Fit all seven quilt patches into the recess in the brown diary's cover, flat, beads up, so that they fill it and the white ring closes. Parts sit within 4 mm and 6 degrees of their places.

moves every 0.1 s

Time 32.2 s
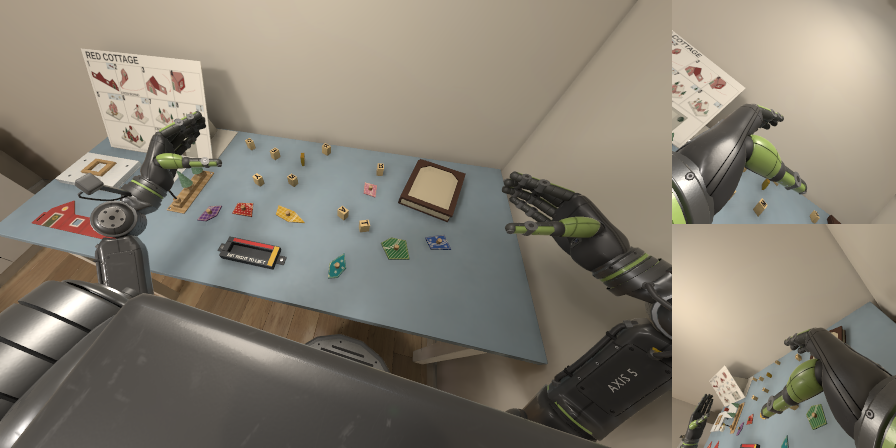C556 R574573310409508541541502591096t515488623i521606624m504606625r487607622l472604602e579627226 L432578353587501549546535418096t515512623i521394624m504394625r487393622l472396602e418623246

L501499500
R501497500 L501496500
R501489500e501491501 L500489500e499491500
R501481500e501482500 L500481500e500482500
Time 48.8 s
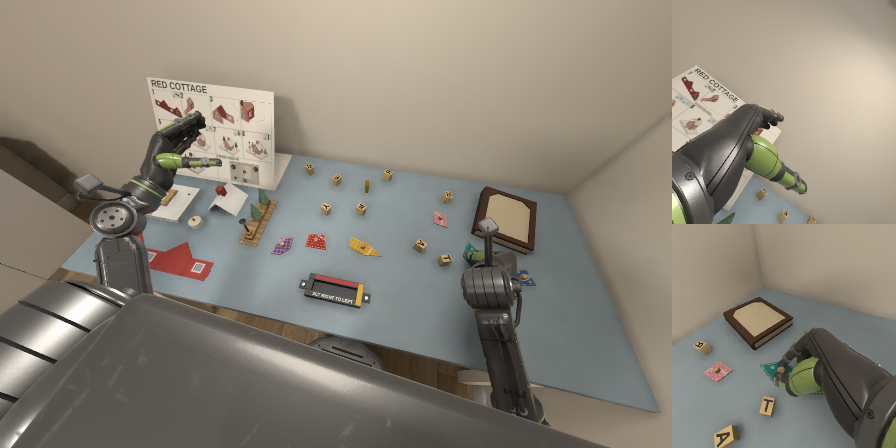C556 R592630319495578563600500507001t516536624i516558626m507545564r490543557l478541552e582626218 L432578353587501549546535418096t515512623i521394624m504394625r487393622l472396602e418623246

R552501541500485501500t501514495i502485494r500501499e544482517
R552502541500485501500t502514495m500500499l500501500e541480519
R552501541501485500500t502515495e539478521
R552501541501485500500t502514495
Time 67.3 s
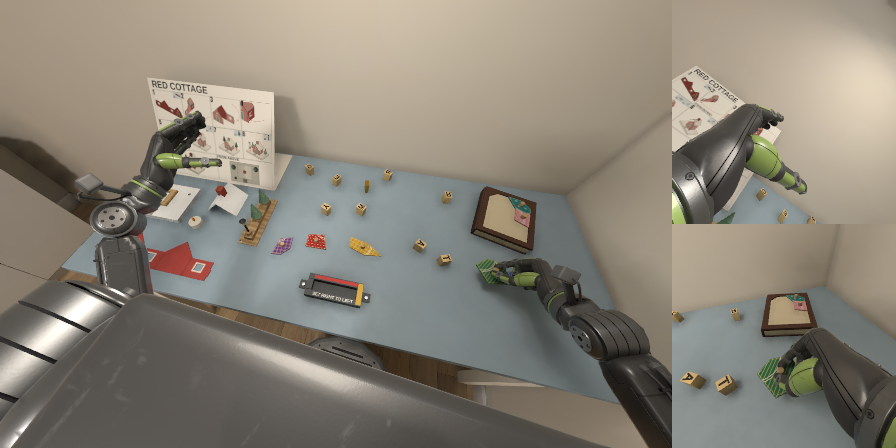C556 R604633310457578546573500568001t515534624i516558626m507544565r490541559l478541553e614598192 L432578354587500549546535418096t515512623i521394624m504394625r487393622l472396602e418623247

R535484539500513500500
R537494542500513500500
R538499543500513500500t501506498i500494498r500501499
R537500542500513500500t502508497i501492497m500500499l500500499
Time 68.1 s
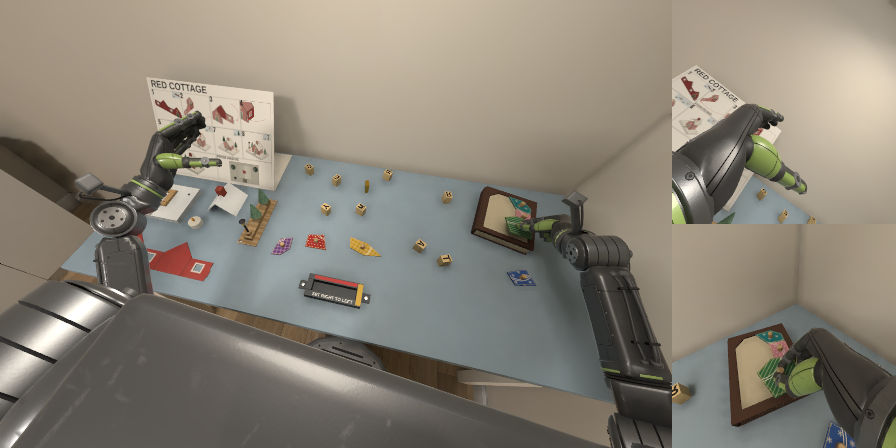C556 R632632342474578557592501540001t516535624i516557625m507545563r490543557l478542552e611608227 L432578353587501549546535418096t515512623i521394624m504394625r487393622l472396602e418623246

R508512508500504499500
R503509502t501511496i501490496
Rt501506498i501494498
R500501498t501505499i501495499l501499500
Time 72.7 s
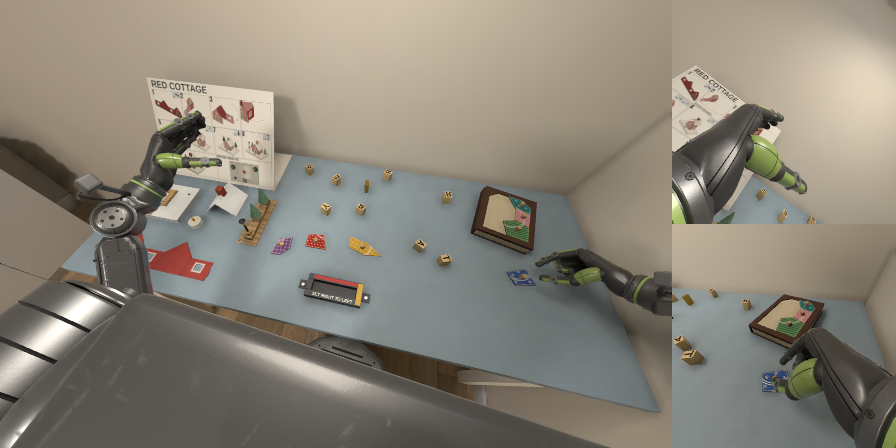C556 R632637309438577514522499598011t515528625i515565626m506543574r490540566l479540559e623592212 L432578353587501549546535418096t515512623i521394624m504394625r487393622l472396602e417623246

R495510501500496499500
R497505500
hold
hold
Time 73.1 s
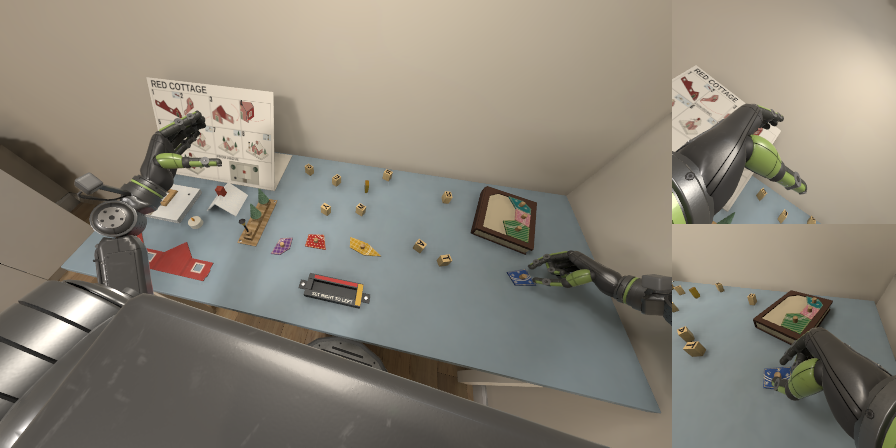C556 R631640309438578512518499598011t515528625i515565626m506543574r490540566l479539559e622594213 L432578353587501549545535418096t515512623i521394624m504394625r487393622l472396602e418623246

hold
R499503501
R497507501
R496511501
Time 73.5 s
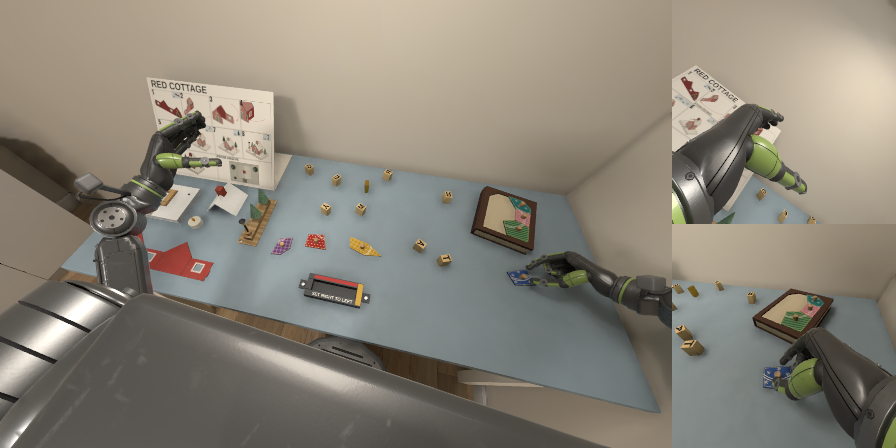C556 R630642309438578512518499598011t515528625i515565626m506543574r490540566l479539559e622595214 L432578353587501549545535418096t515512623i521394624m504394625r487393622l472396602e417623246

R495513500t500506500i501493500
R496511500
R497507500t500506500i501493500
R498503500t500505500i501493500
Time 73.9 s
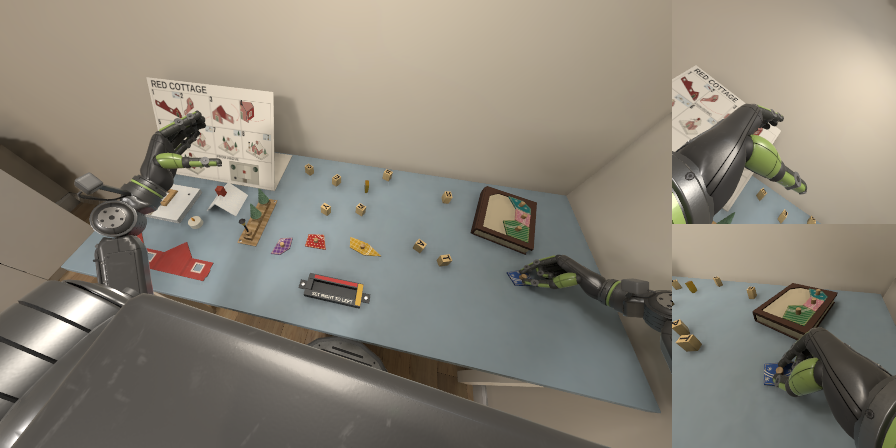C556 R629647309438578512518499598003t515533625i516559626m506544574r490540566l479539559e620597215 L432578353587501549546535418096t515512623i521394624m504394625r487393622l472396602e418623246

Rt500501500i501493500
Rt500505498i501493497
Rt500511496i501489495m500500497r500500498l500500498
Rt501517494i502486493r500500497
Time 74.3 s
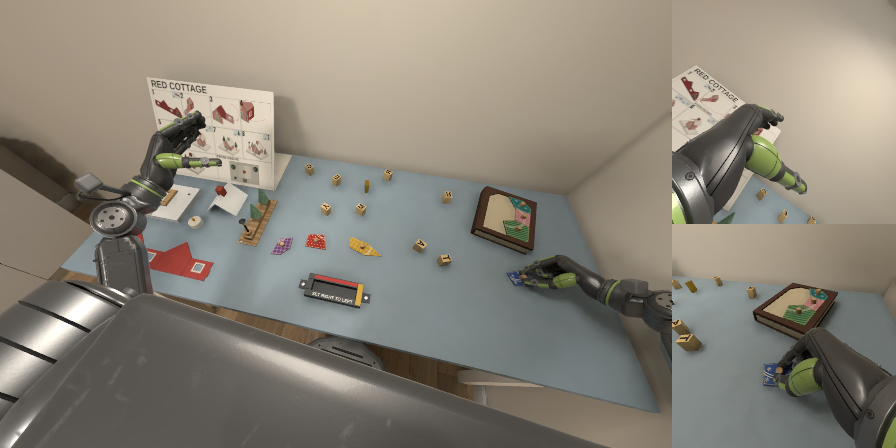C556 R629647309438578512518499598001t516534624i516557626m506544573r490540565l479539558e620597215 L432578353587501549546535418096t515512623i521394624m504394625r487393622l472396602e418623246

Rt500511496i501491496m500500497l501500497
Rt499506498i501494498m500500497r500500497
R500499500m500500497r500500497l501501498
Ri501493498m500500497l500500498
Rm500500497r500501497l500500498
hold
Rm500500497l500501498 Li499500500m500507500r500502500
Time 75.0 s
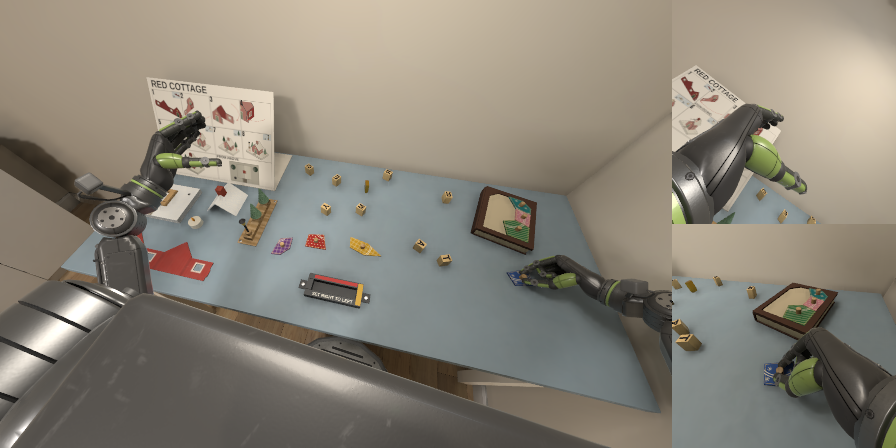C556 R629647309438578512518499598001t515534624i516557626m507544567r490540559l479540554e620597215 L432578353587501549546535418096t515512623i521394624m504394625r487393622l472396602e418623246

Li497500500m500533494r500520501l501508504
Rr499501499 Li495500500m501556473r501552487l503537506
Li495500500m502552457r502563458l507561486
Lm502529460r502543447l506555457
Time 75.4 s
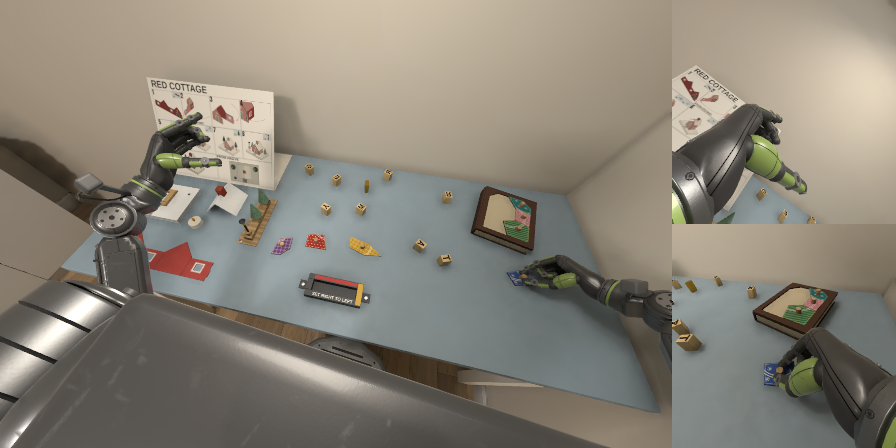C556 R629647309438578512518499598001t515534624i516557626m507544565r490541558l479541553e620597215 L432578353587501549546535418075t515512623i517395624m505448601r488444608l474434608e418623246

Lm501509477r502515459l505528453
Lm501502491r501502485l501504471
Lm500500494r500500498l500499491
Lm500500496r500500498l500499497
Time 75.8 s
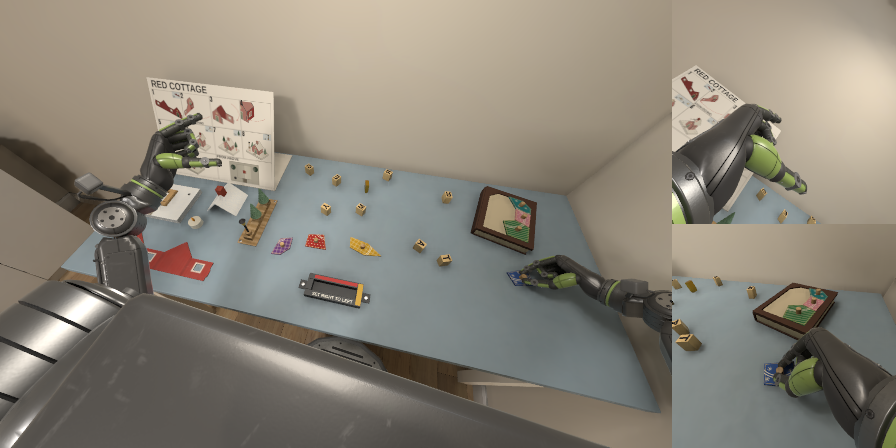C556 R629647309438578512518499598001t515534624i516557626m507544565r490541558l478541553e620597215 L432578353587501549546535418071t515512623i515395624m506457577r490460569l479461561e418623246

Lt500499501i500502501r500499497
R499495500 L503500501500501500500t500488502i500517502l500500499
R499489500500501500500 L509502503500503501500
R500482500499507500500 L521505505501507502500t500486501i500513500
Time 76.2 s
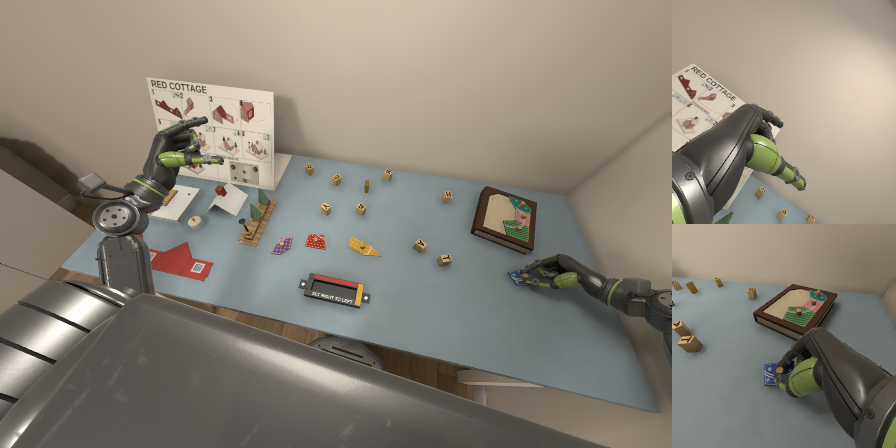C556 R629645309438578512519499598001t515534624i516557626m507544565r490541558l478541553e621597214 L434579354588501547544535417057t515505624i515409626m506457574r490460567l479461560e418623247

R500478501499515500500 L535507507501512503500t500492500i500509499
R499477504500521500500 L546508507502515504500i500511500
R498477508500525500500 L552509504503518505500t500497498i500512500
R497480512500526500500 L554509501504519506500t500492499i500512500
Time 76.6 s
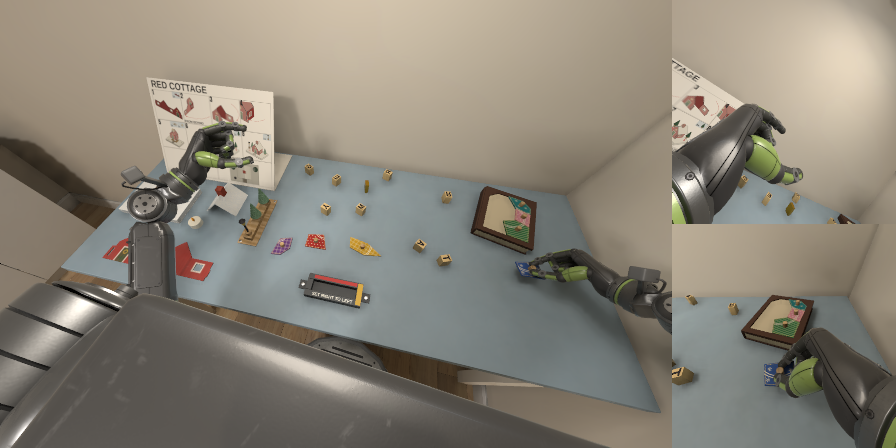C556 R629636312444578528546500589001t515534624i516557626m507544565r490541558l478541553e624588204 L453583356596505527523539411042t515496625i515421626m506457574r490460567l479461560e420624255

R496485516500524500500e502494495 L552508499504518507500t500490500i500512500
R495488519500523500500e491517503 L551508498505518507500t500489500i500510500
R496491522500525500500e482536511 L553509495506520508500t500489500i500505500
R497494524500527500500i501492497r500501500 L556509492508522508500t500490500i500503500
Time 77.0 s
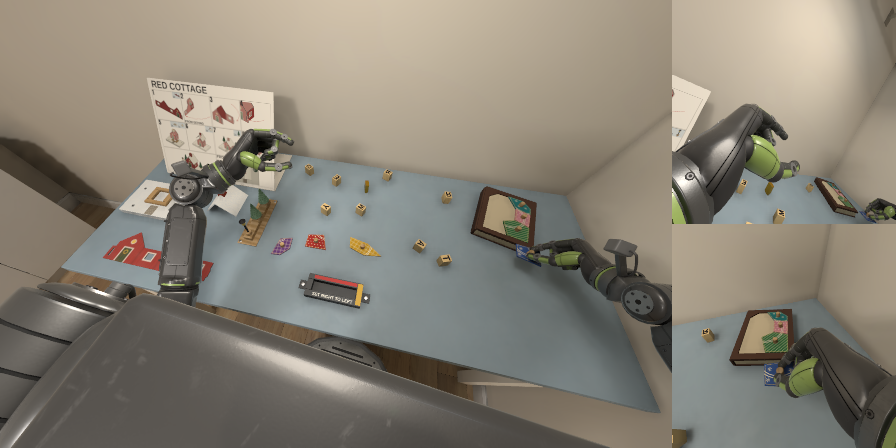C556 R627631320457578546573500568001t514534624i516557626m507544565r490541558l478541553e622593205 L476587354599515500493547412023t515483624i515433626m506457574r490460567l479461560e423623266

R497497526500529500500 L557510487509523509500t500490500
R496497527500530499500t501508498i502491497m500501499r500501499 L558511482511525510500t500499499i500505499
R495499528499530499500t502510497i502490496r500501498l500501499 L555514478512527511500t501489497i502514496m500500498r500500498l500500498
R495500528499530499500t502512497i502489496m500501498 L552516475513527511500t500498500i500501500m500499500r500500499l501500500
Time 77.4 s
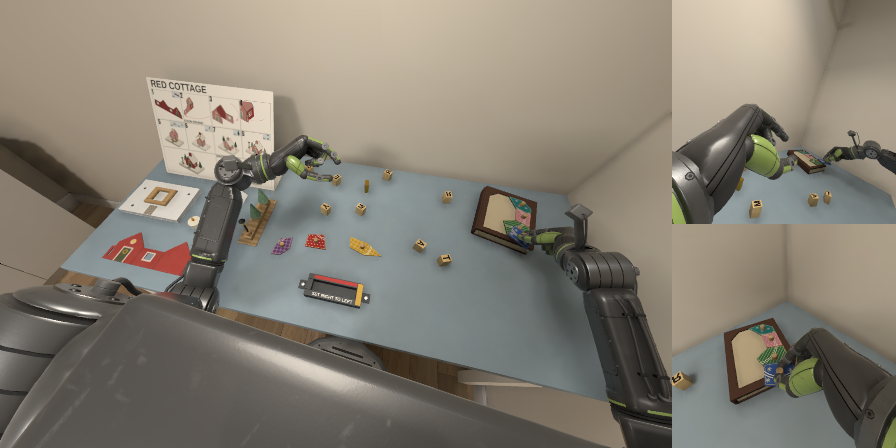C556 R627629332480577560595500531002t515534624i516557625m507545564r490542558l478541552e607612220 L501593346589531467455555429012t515475624i516439624m506457574r490460566l479461559e429621280

R494500528499529499500t502513496i502487495l500501499 L545518472514527511500t501489498i501507498m500500499r500500498l500500499
R494500528499529499500t502515495i502486495 L538520470515528511500t499503502i498492502m500500501r500500501l500500501
R494500529499529499500 L529522471515528511500t499501501
R494501529500529499500e469495559 L521524472515528512500
